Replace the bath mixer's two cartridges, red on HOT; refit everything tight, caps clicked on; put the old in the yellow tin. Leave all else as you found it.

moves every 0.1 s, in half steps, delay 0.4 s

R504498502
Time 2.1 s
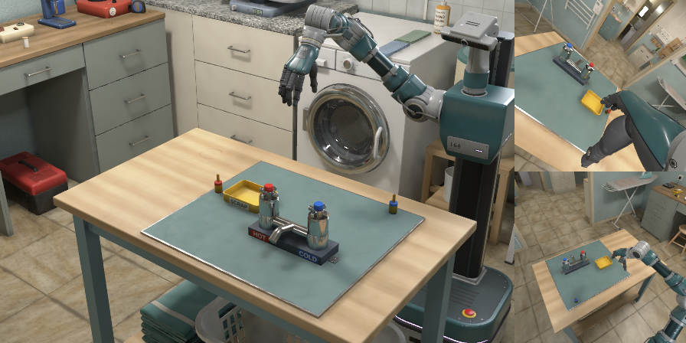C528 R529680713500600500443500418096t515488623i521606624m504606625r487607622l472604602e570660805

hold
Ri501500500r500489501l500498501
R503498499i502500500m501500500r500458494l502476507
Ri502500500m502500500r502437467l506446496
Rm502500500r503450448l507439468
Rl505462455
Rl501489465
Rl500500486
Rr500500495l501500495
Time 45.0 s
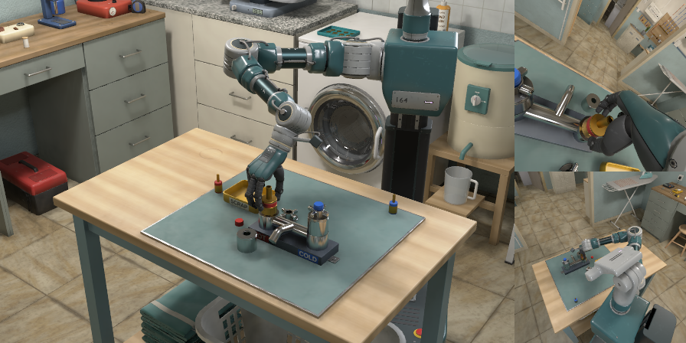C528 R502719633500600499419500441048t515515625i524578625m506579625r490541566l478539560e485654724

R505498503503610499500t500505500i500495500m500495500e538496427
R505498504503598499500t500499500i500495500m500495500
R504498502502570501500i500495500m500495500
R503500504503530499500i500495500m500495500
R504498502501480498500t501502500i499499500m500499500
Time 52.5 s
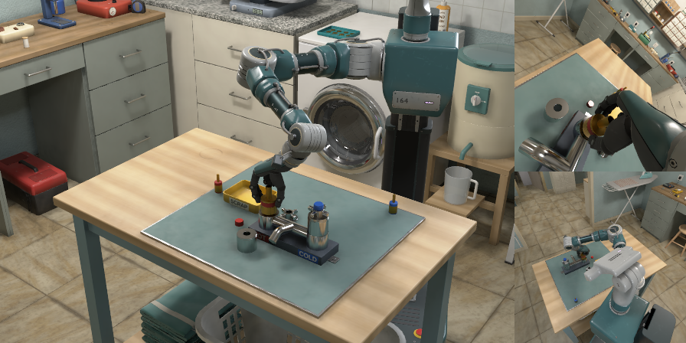C528 R502719633500600500425500566039t515517625i524571625m506571625r490540566l479539560e497652693

R500498500500382500500i499492498l500500497e464488573
R500498500500380500500t500516497i499491498m500492498r500500497
R500498500500380500500t500518496i499490498m500491497r500500497l501500498
R500498500498380499500t500521495i499490498l501501498e464514607
R502498501497380501500t500522495i498490498m500491497r500500497l501501498
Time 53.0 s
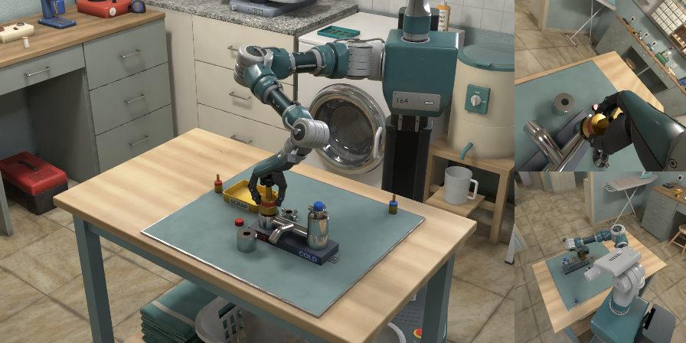C528 R503719633500600500403500524035t516520624i524570625m506570625r490540564l479539558e494651698

R502498501497384501500l500500498
R502498501498394499500r499501497l500500498
R500498500498402499500
R500498500498410499500i499489497l500501498
R500498500498418499500e500504524
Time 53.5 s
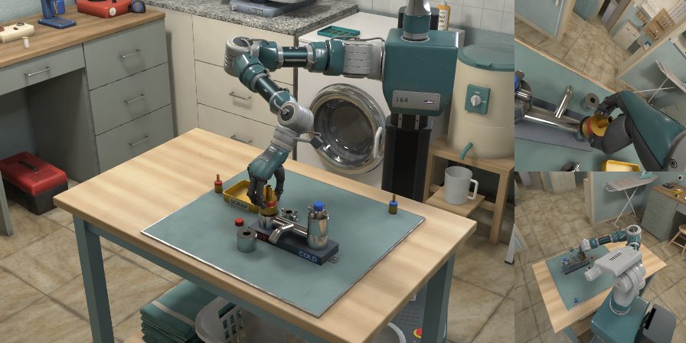C528 R503719633500600501436500423034t516520624i524570625m506569625r491540559l479540554e485653727

R500498500499422497500r500501499
R500496500499424497500
R500496500499424497500
R502496501498422499500t499521495r500501499l500501499e503492470
R502496501498416499500
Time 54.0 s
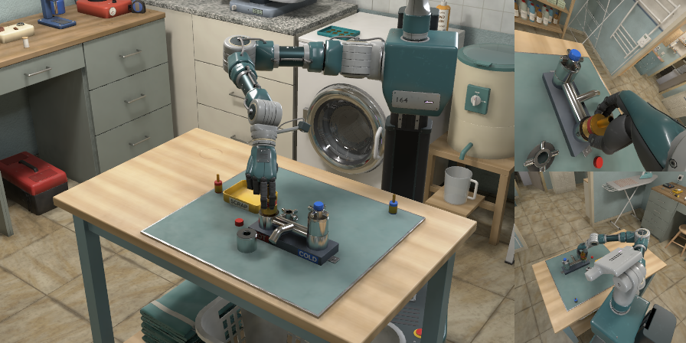C528 R503719633499600500501500400034t516520624i524569625m506569625r490541557l479541552e484656736

R502496501498408499500
R502496501501400498500
R502496501501390498500
R502496501501382498500t498520495i498488497m500489497r500501500e529502390
R502496501499380497500
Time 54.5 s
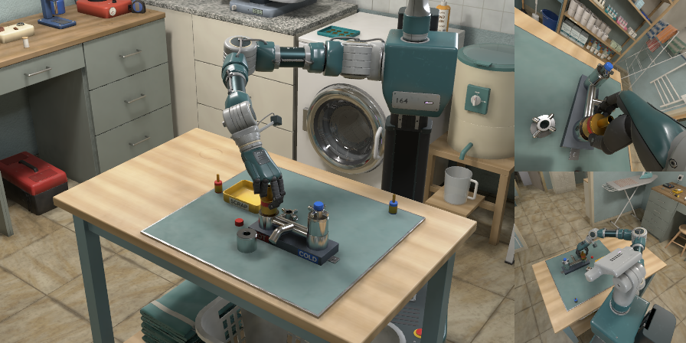C528 R503719633499600500564501423034t516521624i524570625m506569625r490542556l478542551e484655732

R502496501500380500500
R502496501500380500500e551500391
R502496501500380500500
R502496501502380501500
R504496502502392501500e540494442
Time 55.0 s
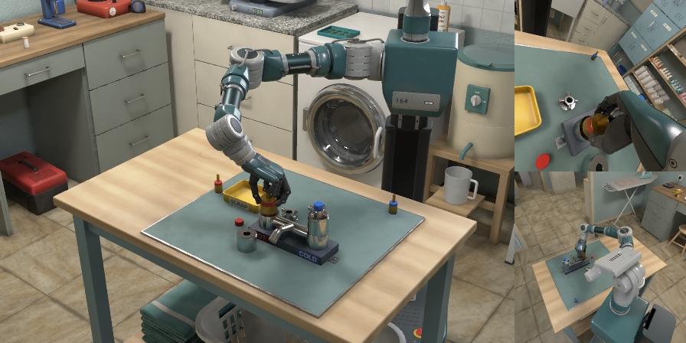C528 R503719633500600499600500508034t515522624i524570625m506570626r490543556l478542551e489656709

R504494502502418501500
R504492502502448501500
R504492502500472500500
R504490502499486502500
R504490502499494502500
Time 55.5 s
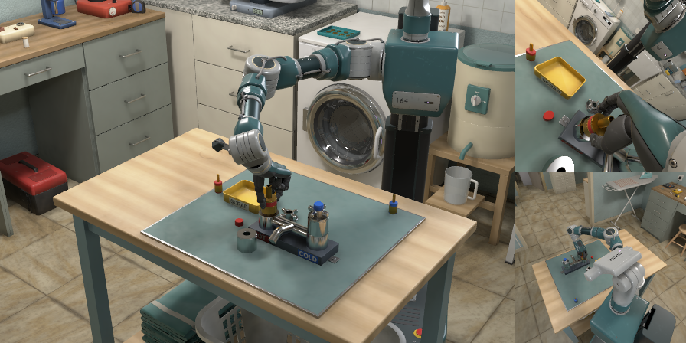C528 R503719634500600499549500587034t514522624i524570625m506570626r490543556l478542551e499656689

hold
hold
R504496502500504500500t500512497i499493498m500493497
R504500502500510500500t500502500i500499500m500499500
R504500502500522500500t500499500i500501500m500501500
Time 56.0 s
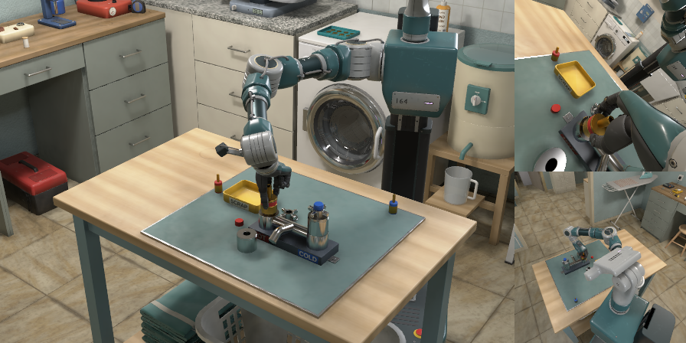C528 R503719634500600500531500595034t514521624i524570625m506570626r490543556l478542551e501655687

R504500502500538500500t500499500i500502500m500501500e496504503
R502500501500568500500t500499500i500502500m500502500
R502500501500596500500t500498500i500502500m500503500
R501500503500612500500t501494500i499506500m500507500r500499502l500499502e462508557
R501498503500614500500t501496500m500506499r500499504l500499503
